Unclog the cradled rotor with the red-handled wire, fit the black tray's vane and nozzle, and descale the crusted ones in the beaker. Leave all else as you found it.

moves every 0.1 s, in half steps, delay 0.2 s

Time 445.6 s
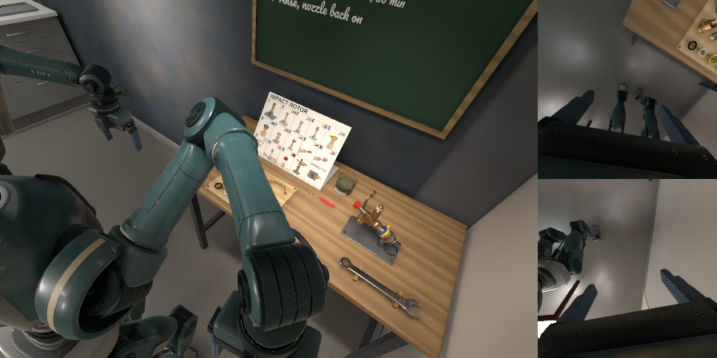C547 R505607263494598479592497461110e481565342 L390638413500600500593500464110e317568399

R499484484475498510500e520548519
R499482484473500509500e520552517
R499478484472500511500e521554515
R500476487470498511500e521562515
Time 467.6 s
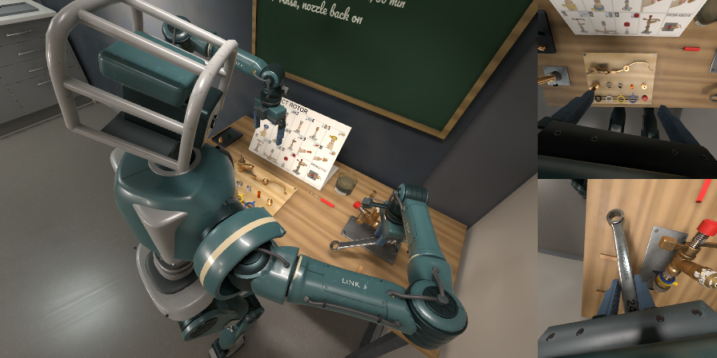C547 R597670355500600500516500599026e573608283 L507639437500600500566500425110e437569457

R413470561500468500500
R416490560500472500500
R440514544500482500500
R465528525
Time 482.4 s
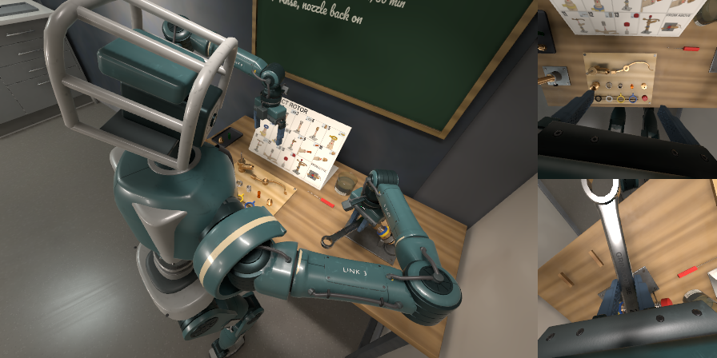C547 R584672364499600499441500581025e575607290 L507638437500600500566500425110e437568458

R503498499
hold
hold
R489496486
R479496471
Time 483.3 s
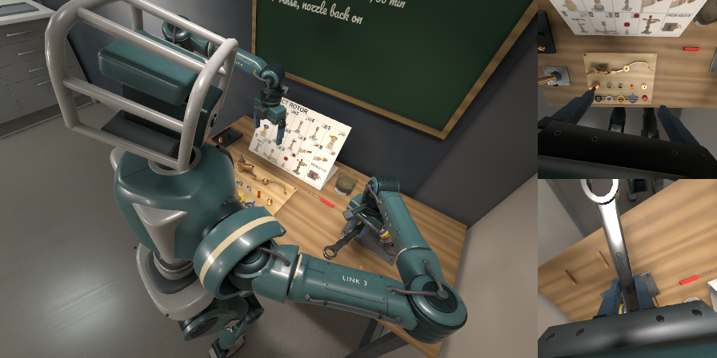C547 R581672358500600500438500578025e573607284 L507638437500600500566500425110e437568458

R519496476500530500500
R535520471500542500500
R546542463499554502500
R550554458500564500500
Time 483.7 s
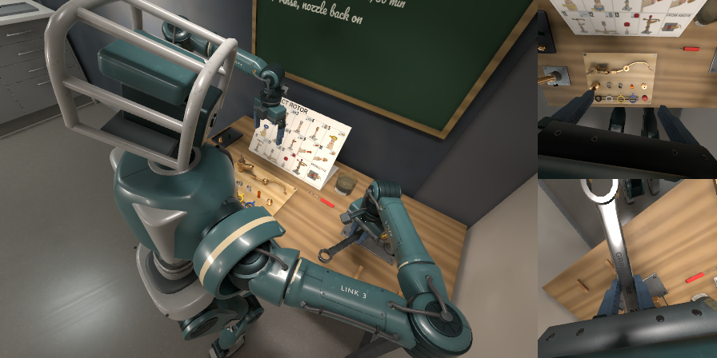C547 R580669351500600500450500586025e571607277 L507638437500600500566500425110e437568458

R553560457500570500500e492514480
R552560459500572500500e494510486
R551560461500570500500e496512491
R549560460501568498500
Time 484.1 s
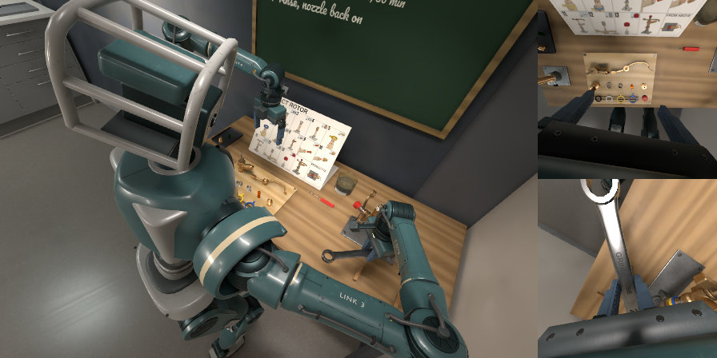C547 R592682341499600500501500600025e569611272 L507638437500600500566500425110e437568458

R548562459501566498500
R543564464500558500500
R533560474500536500500
R522552484500516500500
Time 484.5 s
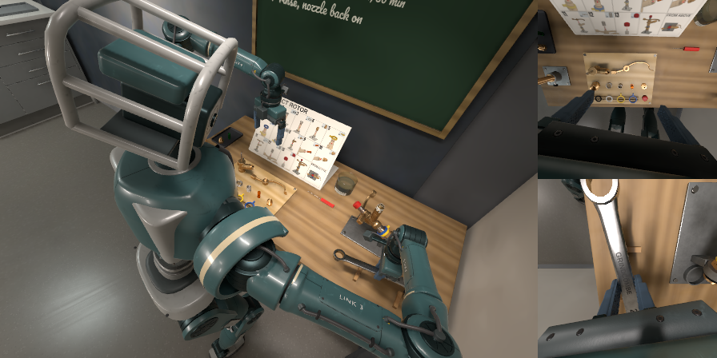C547 R602694334500600500545500589025e569614271 L507638437500600500566500425110e437568458

R508540493
R501530498
R500524500
R500518500
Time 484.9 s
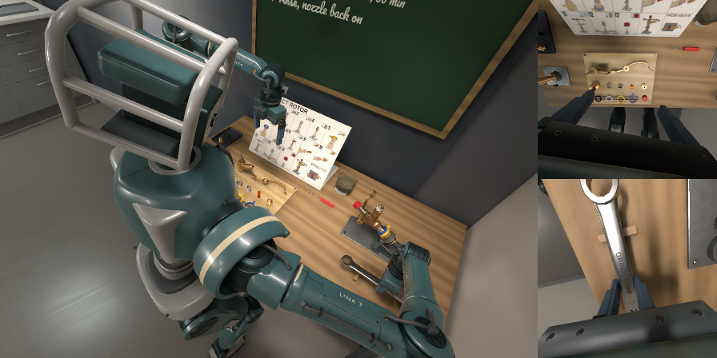C547 R607706329499600500560501580025e569618273 L507638437500600500566500425110e437568458

hold
R499500502
R499500502500502500500
hold
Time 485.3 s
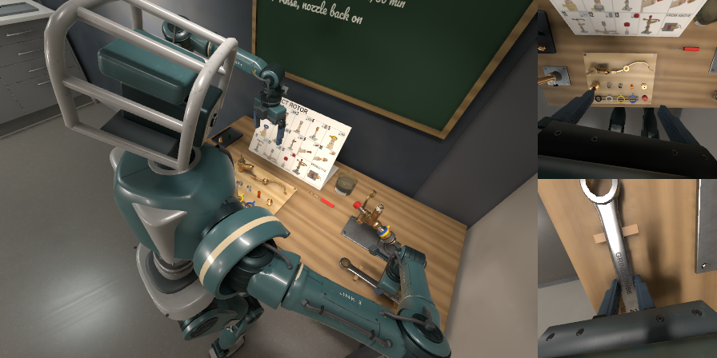C547 R607710329499600500560500580025e570620275 L507638437500600500566500425110e437568458

hold
R500502500500500500515
hold
hold
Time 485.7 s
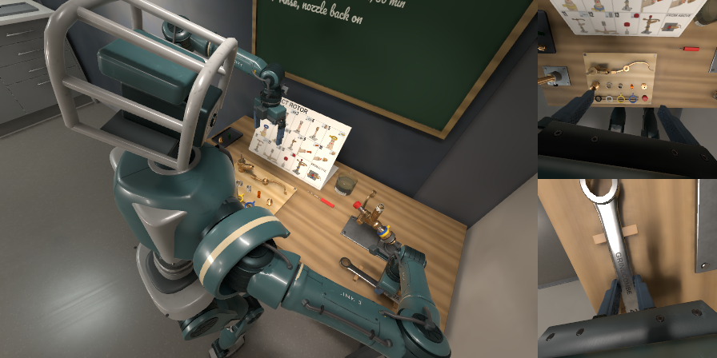C547 R607710329500600500561500579025e570620275 L507638437500600500566500425110e437568458

hold
R498498499
R498482499
R500462500
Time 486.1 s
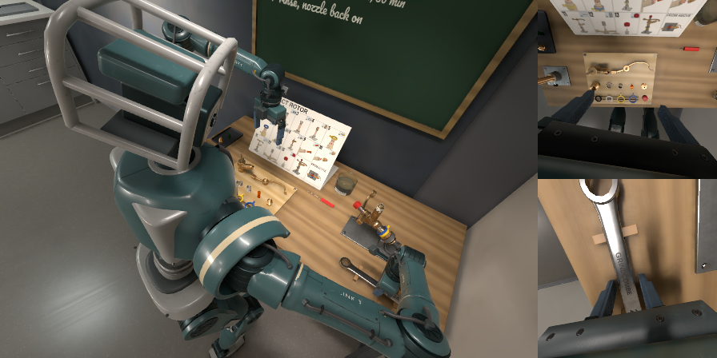C547 R607711329500600500561500579040e570620275 L507638437500600500566500425110e437568458

R502444505
R501432512500504500497
R502416532500512500500e504470504
R499406551500518500500e512468522
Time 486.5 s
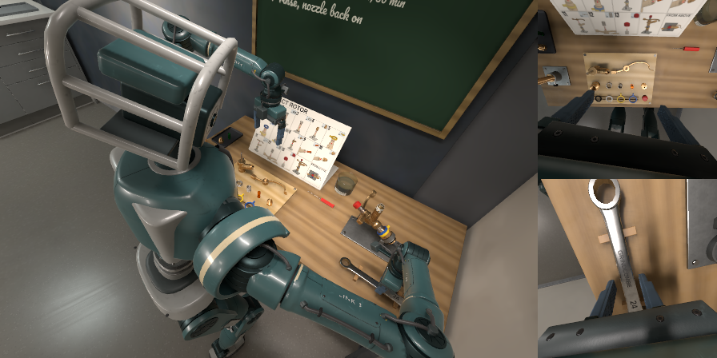C547 R607703330500600500561500579040e569618273 L507638437500600500566500425110e437568458

R500404567500524500500e516472535
R500408576500526500500e518470549
R500412580499528502500e520470562
R499416582499530502500
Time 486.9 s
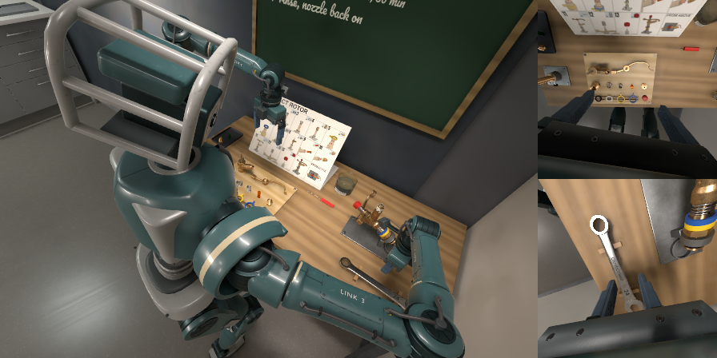C547 R607684340500600500570500571037e571611276 L507638437500600500566500425110e437568458

R499418587500528500500
R500422589500528500500
R500428589500526500500
R500438589500524500500
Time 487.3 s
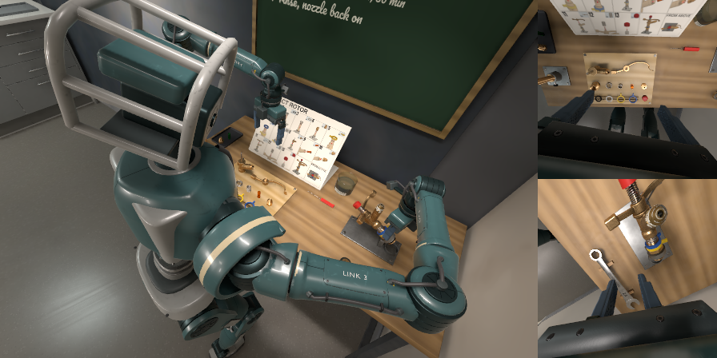C547 R607665358500600500584500554037e575605290 L507638437500600500566500425110e437568458

R499466578500516500500
R501494561501510498500
R501524534
R500538513
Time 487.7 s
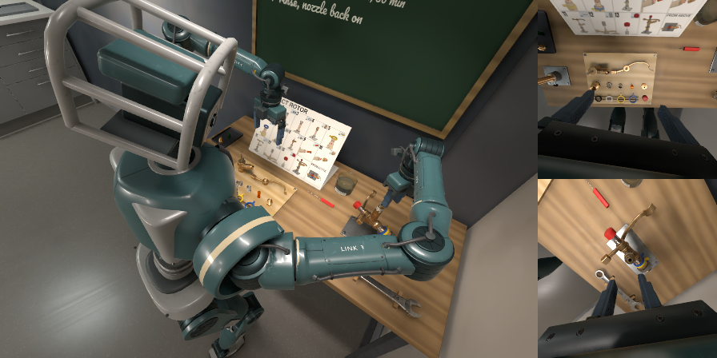C547 R606652379499600500592501538037e575600312 L507638437500600500566500425110e437568458

R501528503500500500500
hold
hold
hold
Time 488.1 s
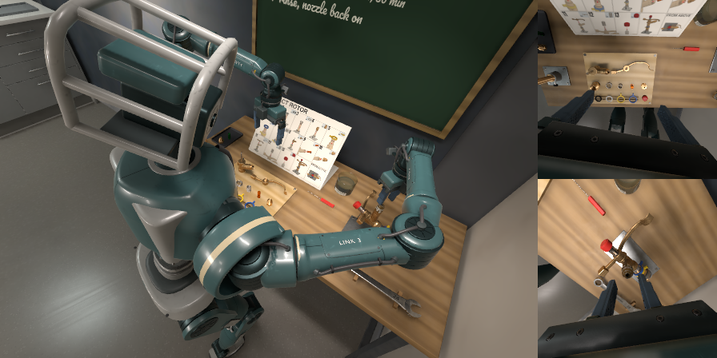C547 R607658382500600500593500537037e575602314 L507638437500600500566500425110e437568458

hold
hold
R500500500
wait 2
R500516500
R500532500500498500500
R500540500
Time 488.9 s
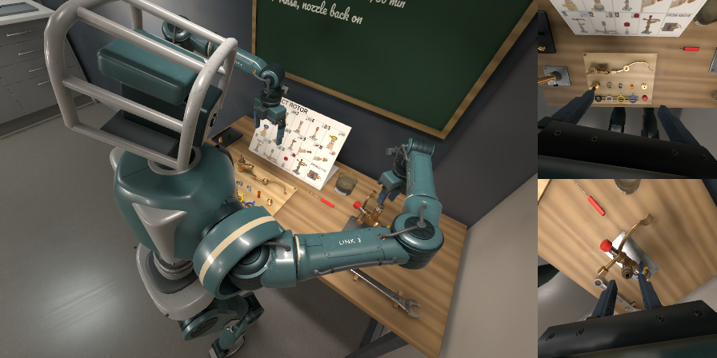C547 R607658382500600500593500537037e575602313 L507638437500600500566500425110e437568458

R500538500
R502530501
R500526500
R500520500
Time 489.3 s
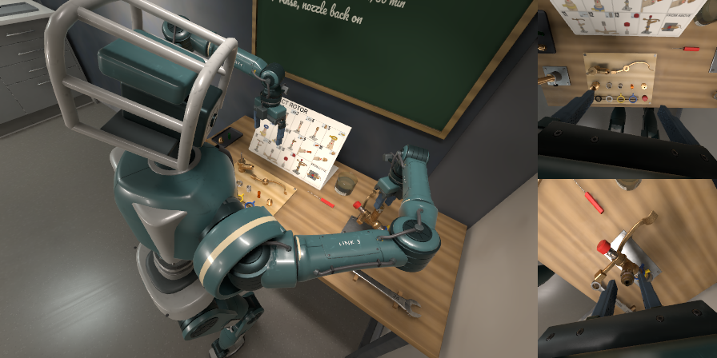C547 R607666382500600500593500538037e576606314 L507638437500600500566500425110e437568458

R500516500
R500510500
hold
hold
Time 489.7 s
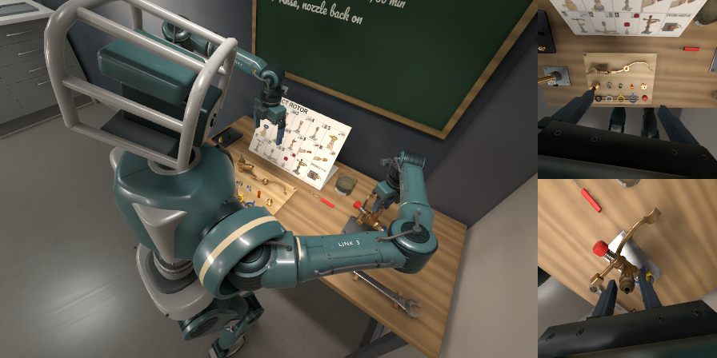C547 R607670382500600500593500538037e576608314 L507638437500600500566500425110e437568458

R500500500500500500463
hold
hold
hold
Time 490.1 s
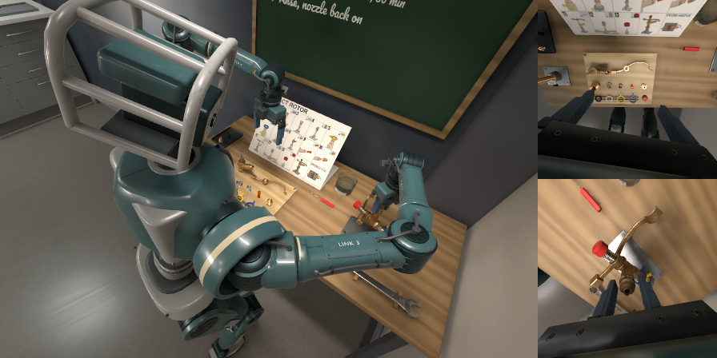C547 R607670382500600500593500538031e576608314 L507638437500600500566500425110e437568458

hold
hold
R500500500500478500500
R500500500500452500500
R500500500500424500500
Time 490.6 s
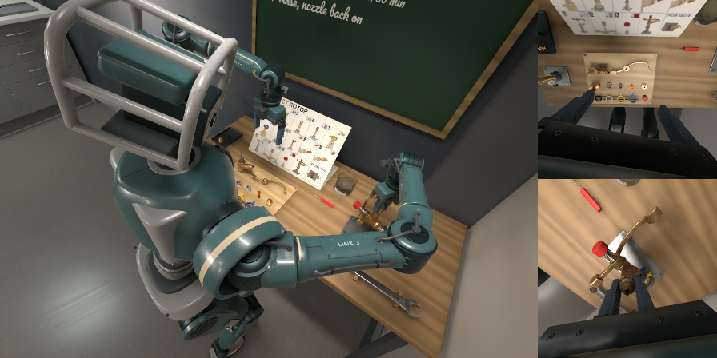C547 R607670382500600500593500538023e576608314 L507638437500600500566500425110e437568458

R500498500500404500500
R500498500500396500500
R500498500500394500500
R500498500500392500500e500498500
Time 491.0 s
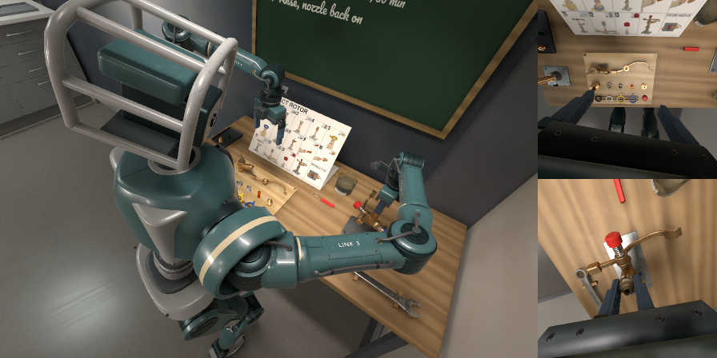C547 R607670382500600500553500585023e576609314 L507638437500600500566500425110e437568458

R500498500500392500500
R500498500500392500500
R500498500500392500500
R500498500501392498500
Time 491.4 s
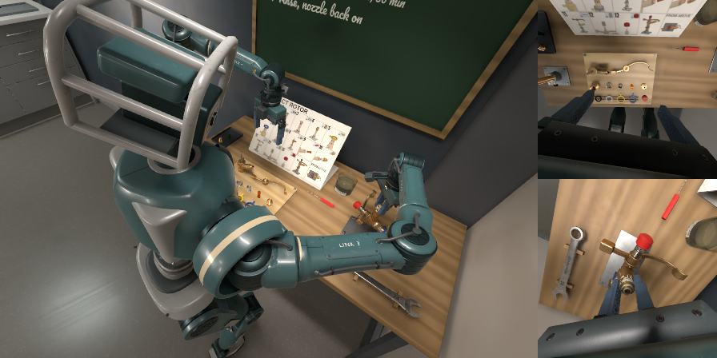C547 R607670382500600500485500599023e576609314 L507638437500600500566500425110e437568458

R500498500501392498500
R500498500498392499500
R500498500498394499500
R500498500500394500500
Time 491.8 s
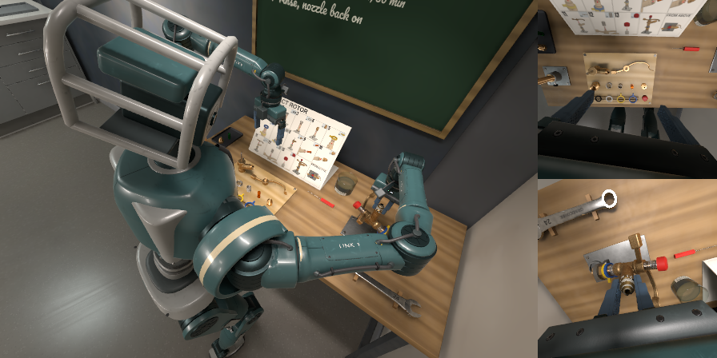C547 R607670382500600500413500549023e576610313 L507638437500600500566500425110e437568458

R500498500500392500500
R500498500501392498500e500494500 Le498500499
R500498500501392498500
R500498500499392497500
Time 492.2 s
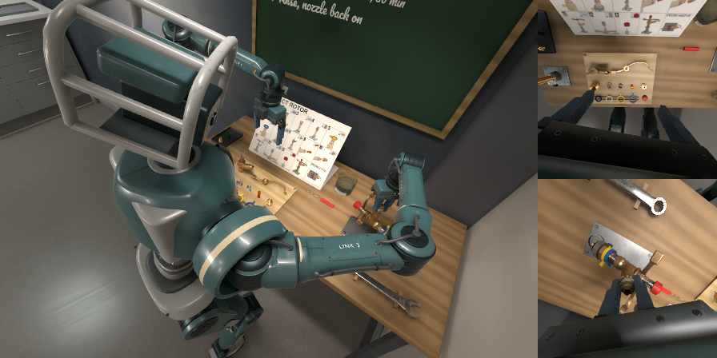C547 R607670382499600500402499482023e576610313 L507638437500600500566500425110e437568458

R500498500499392497500
R500498500500392500500
R500498500500392500500
R500498500501392498500
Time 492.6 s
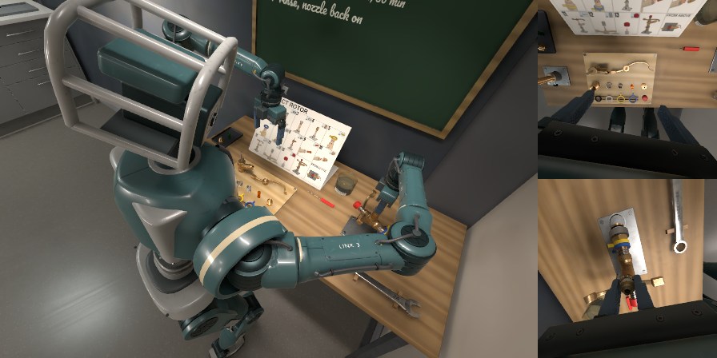C547 R607670382500600500454500411023e576610313 L507638437500600500566500425110e437568457

R500498500500394500500
R500498500500394500500
R500498500501396498500
R500498500501414498500
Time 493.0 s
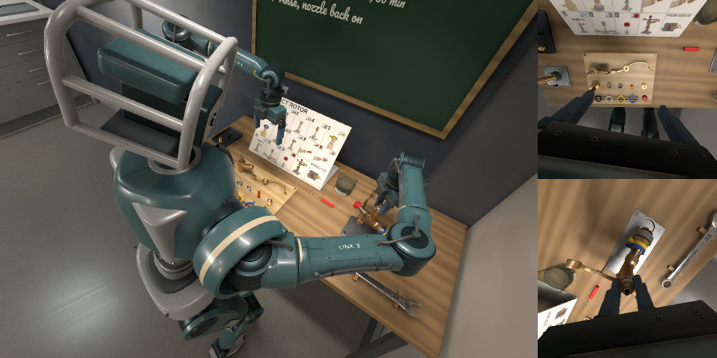C547 R607670382499600500532500405023e576610313 L507638437500600500566500425110e437568457

R500498500500438500512
R500498500500466500500
hold
hold
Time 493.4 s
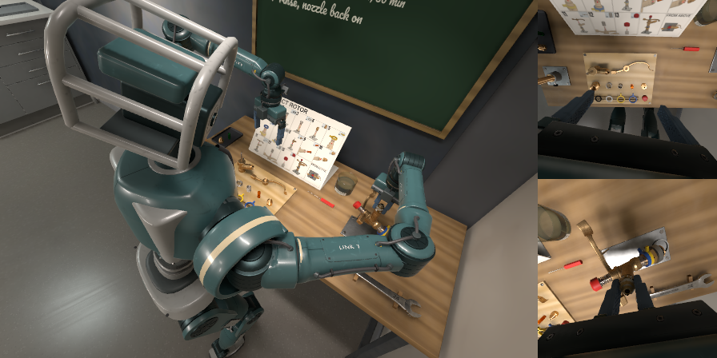C547 R607670382499600500578501437031e576611313 L507638437500600500566500425110e437568457

hold
hold
R500500500500504500500
R500500500500526500500
R500500500500554500500
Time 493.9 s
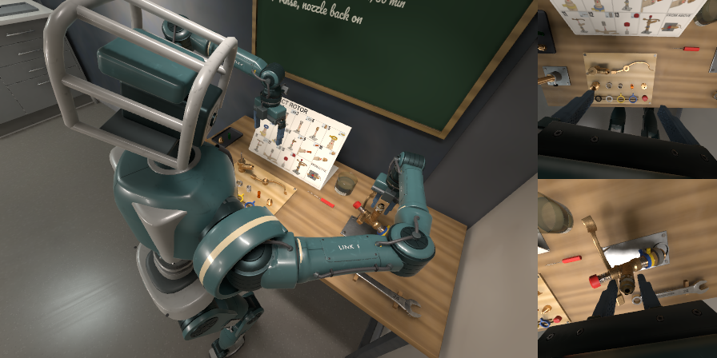C547 R607670382500600500579500438035e576611313 L507638437500600500566500425110e437568458

R500500500500580500500e500492500 Le498500499
R500500500500596500500
R500500500500604500500
R500500500500606500500
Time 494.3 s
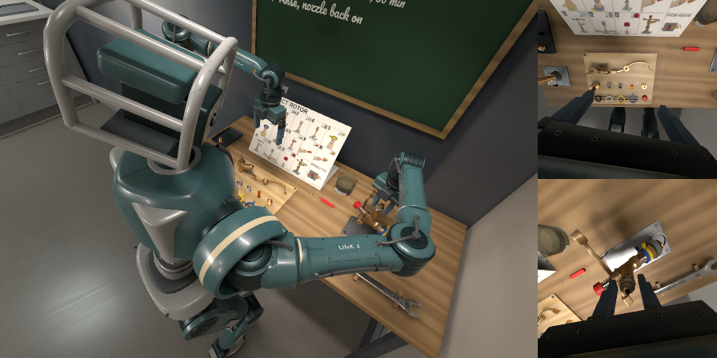C547 R607670382500600500543500410035e576610313 L507638437500600500566500425110e437568457

R500500500500606500500
R500500500500606500500
R500500500500604500500
R500500500502604501500
